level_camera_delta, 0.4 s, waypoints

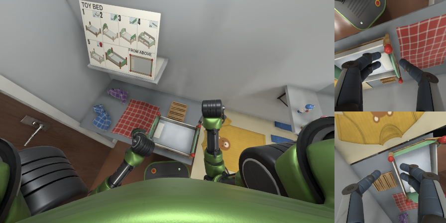R 223 655 303, 0 100 0, -56 0 -83, 42, tips 0 -30 146, 12 29 147, -12 29 147. L -131 721 210, 10 97 24, -76 -8 65, 40, tips 0 29 145, 12 -28 146, -12 -28 146. Base. Camera 892, 0 88 47, 100 0 0

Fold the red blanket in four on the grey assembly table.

R500498500500500500499t500500500i500500500m500500500 L528489534514467465501t500500500i500500500m500499500
